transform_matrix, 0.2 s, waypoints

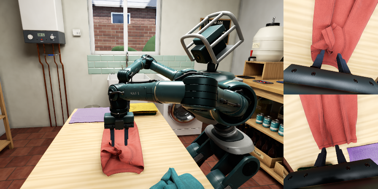R 460 -127 884, 0 0 -100, 100 2 0, 29. L 493 185 870, 1 0 -100, -100 -1 -1, 40. Base. Camera 491 795 1230, -13 -96 -26, -99 14 1
right matrix: -0.019 1.000 0.004 0.460 1.000 0.019 0.000 -0.127 0.000 0.004 -1.000 0.884; gripper: 0.029
left matrix: 0.015 -1.000 0.007 0.493 -1.000 -0.015 -0.002 0.185 0.002 -0.007 -1.000 0.870; gripper: 0.040
base: 0.000 0.000 0.000

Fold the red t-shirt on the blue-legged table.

left matrix: 0.016 -1.000 0.007 0.492 -1.000 -0.016 -0.001 0.186 0.002 -0.007 -1.000 0.854; gripper: 0.037
